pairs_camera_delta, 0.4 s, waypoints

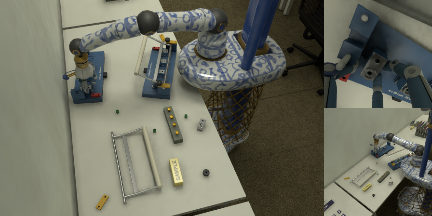R -366 -108 1497, -3 61 80, -8 -79 60, 28, tips 0 -35 147, 13 7 146, -14 7 146. Base. Camera 1158, 0 -62 -78

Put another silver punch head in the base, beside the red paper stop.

position x=+1 y=+3 z=-1 rotation rx=-0.2 ry=+0.0 rz=-0.1 grip=+2 thumb thumb_x=+0 thumb_y=-10 thumb_z=+0 index index_x=+0 index_y=-8 index_z=-2 middle middle_x=+2 middle_y=-7 middle_z=-1 | base forward=+0 left=+0 turn_left=+0.0
